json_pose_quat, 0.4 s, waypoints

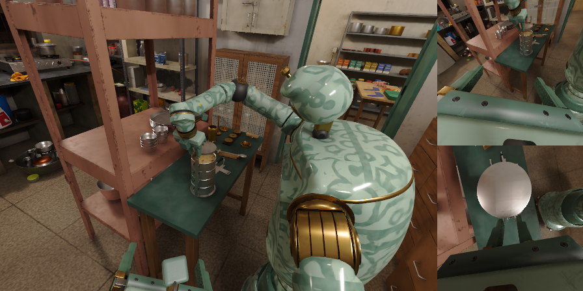R 488 -124 241, -5 -40 -91, -99 17 -2, 27. L 337 353 339, 45 -80 -39, -87 -31 -38, 110. Base. Camera 212 531 689, 23 -83 -50, -95 -30 6
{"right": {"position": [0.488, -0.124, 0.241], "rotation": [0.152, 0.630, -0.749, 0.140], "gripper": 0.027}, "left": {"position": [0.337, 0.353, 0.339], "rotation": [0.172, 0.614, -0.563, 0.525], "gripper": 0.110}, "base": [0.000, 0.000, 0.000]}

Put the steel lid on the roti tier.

{"right": {"position": [0.487, -0.123, 0.213], "rotation": [0.154, 0.631, -0.748, 0.141], "gripper": 0.001}, "left": {"rotation": [0.170, 0.615, -0.564, 0.524]}, "base": [0.000, -0.001, 0.000]}
